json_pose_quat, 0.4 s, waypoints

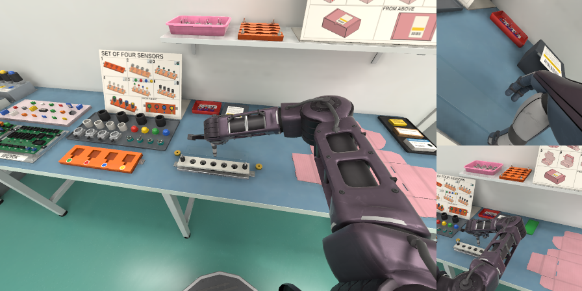R 579 -106 38, 0 0 -100, 94 -35 0, 58, tips 13 4 104, 20 75 105, 6 74 105, -8 33 55, -18 33 50. Base. Head -12 46. Camera 130 -18 524, 68 -14 -72, -21 -98 0
{"arm": {"position": [0.579, -0.106, 0.038], "rotation": [0.001, -0.823, -0.569, 0.000], "gripper": 0.058, "thumb": [0.013, 0.004, 0.104], "index": [0.020, 0.075, 0.105], "middle": [0.006, 0.074, 0.105], "ring": [-0.008, 0.033, 0.055], "little": [-0.018, 0.033, 0.050]}, "base": [0.000, 0.000, 0.000], "head": [-0.209, 0.803]}

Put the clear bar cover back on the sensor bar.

{"arm": {"position": [0.579, -0.106, 0.008], "rotation": [0.002, -0.820, -0.572, 0.000], "thumb": [0.013, 0.003, 0.104], "middle": [0.005, 0.074, 0.105], "ring": [-0.008, 0.033, 0.056], "little": [-0.018, 0.033, 0.049]}, "base": [0.000, 0.000, -0.001]}
